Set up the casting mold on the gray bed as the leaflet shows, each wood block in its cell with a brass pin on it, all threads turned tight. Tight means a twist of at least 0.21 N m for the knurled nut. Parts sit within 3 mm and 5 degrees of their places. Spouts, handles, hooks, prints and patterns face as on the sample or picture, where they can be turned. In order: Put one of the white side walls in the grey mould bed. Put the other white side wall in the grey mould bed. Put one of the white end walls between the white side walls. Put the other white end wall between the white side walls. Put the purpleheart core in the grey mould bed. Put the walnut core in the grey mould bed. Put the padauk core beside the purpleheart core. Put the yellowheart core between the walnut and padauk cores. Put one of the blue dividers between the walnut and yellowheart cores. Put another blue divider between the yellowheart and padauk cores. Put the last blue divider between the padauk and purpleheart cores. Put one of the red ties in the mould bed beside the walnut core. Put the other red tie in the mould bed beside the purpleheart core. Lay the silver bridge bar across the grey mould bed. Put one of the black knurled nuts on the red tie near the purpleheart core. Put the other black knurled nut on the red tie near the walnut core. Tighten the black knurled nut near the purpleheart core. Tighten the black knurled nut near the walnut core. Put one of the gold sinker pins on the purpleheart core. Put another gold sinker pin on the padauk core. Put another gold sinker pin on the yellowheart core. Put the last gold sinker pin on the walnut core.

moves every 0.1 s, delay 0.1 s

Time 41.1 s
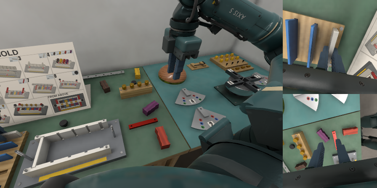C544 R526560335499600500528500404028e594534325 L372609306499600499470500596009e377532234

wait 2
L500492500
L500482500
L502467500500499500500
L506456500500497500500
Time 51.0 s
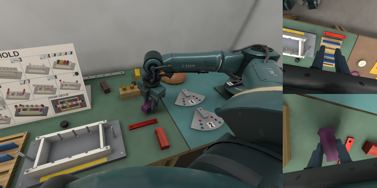C544 R510607343499600500568500427032e584548332 L394560252499600500404499471023e377520180

R461465471500477500500
R455472465500473500500e452490519
R452477463499472500500
R451479463499471500500
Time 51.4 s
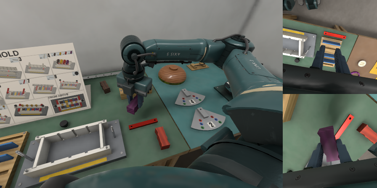C544 R492589329500600500590500457032e568543340 L394559252499600500404499471023e377519180

R451479463499472500500
R451479462500471500500
R452482463500472501500
R456494467499475501500
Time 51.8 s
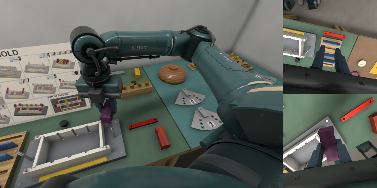C544 R473581315501600500600499494032e541538343 L394559252499600500404499471023e378519180

R463507472499478501500
R475524480500485501500
R486534489500492501500
R494532496500496500500
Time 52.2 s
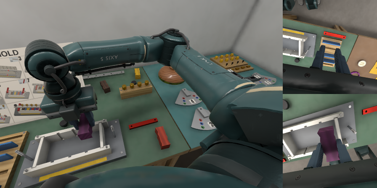C544 R457584303500600500597500525032e522539339 L394559252499600500404499471023e378519180

R498521499
R500510500
R501504500
hold
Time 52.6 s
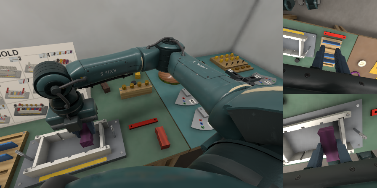C544 R455594302500600500596500529032e520545339 L394559252499600500404500471023e378519180

hold
R500506499
R500514499500500501500
R500523499
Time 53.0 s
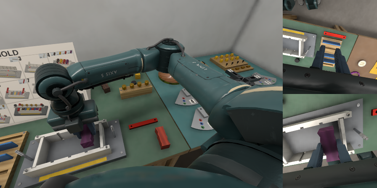C544 R455595302501600500596500529032e520545339 L394559252499600501404500471023e378519180

R501529500
R500525500
R500516500
hold
